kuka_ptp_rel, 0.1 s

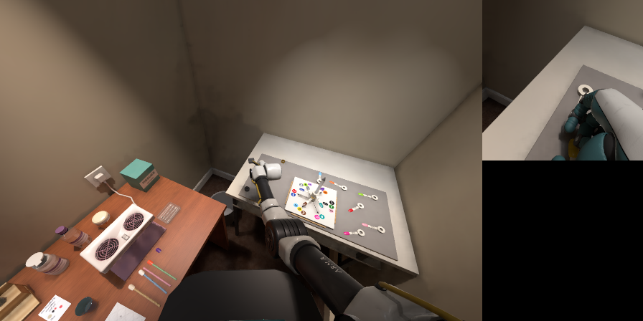R joints 37 -10 44 -5 -38 34, 660 -94 807, 14 40 -91, 94 -34 -1, 17, tips 17 25 106, 17 69 107, 6 43 74, -10 40 66, -22 40 59. Torso joints 411. Base. Camera 77 -4 1516, 70 -1 -72, -2 -100 0

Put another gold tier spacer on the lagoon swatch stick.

PTP_REL {A1 0.47, A2 0.15, A3 -0.96, A4 0.24, A5 0.41, A6 -0.02}
GRIP(16.6)
SET_base({forward 5.2, left -2.0, turn_left -0.40})
